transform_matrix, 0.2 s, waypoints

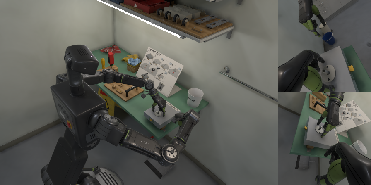R 538 -281 121, 1 0 -100, 44 90 1, 40, tips 15 9 125, 15 85 125, 6 44 74, -10 40 66, -21 39 59. L 555 -92 88, -1 -2 -100, -25 97 -2, 49, tips 15 -3 124, 15 -89 126, 6 -44 74, -10 -40 66, -21 -39 60. Base. Camera -289 -797 1147, 52 58 -63, 76 -65 4
right matrix: -0.896 0.443 0.010 0.538 0.443 0.896 0.004 -0.281 -0.007 0.008 -1.000 0.121; gripper: 0.040; thumb: 0.015 0.009 0.125; index: 0.015 0.085 0.125; middle: 0.006 0.044 0.074; ring: -0.010 0.040 0.066; little: -0.021 0.039 0.059
left matrix: -0.968 -0.250 -0.014 0.555 -0.250 0.968 -0.019 -0.092 0.018 -0.015 -1.000 0.088; gripper: 0.049; thumb: 0.015 -0.003 0.124; index: 0.015 -0.089 0.126; middle: 0.006 -0.044 0.074; ring: -0.010 -0.040 0.066; little: -0.021 -0.039 0.060
base: 0.000 0.000 0.000

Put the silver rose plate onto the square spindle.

right matrix: -0.896 0.443 0.010 0.538 0.443 0.896 0.003 -0.281 -0.007 0.007 -1.000 0.121; gripper: 0.041; thumb: 0.015 0.008 0.125
left matrix: -0.968 -0.251 -0.013 0.555 -0.250 0.968 -0.023 -0.091 0.018 -0.019 -1.000 0.096; gripper: 0.048; thumb: 0.015 -0.004 0.124; index: 0.015 -0.090 0.126; ring: -0.010 -0.040 0.065; little: -0.021 -0.039 0.059
